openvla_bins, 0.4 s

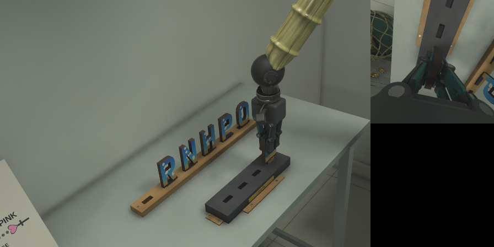R 242 56 1254, 12 84 53, -73 -29 62, 11. Camera 1704, -12 -84 -54

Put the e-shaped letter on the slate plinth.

129 136 134 128 128 128 0
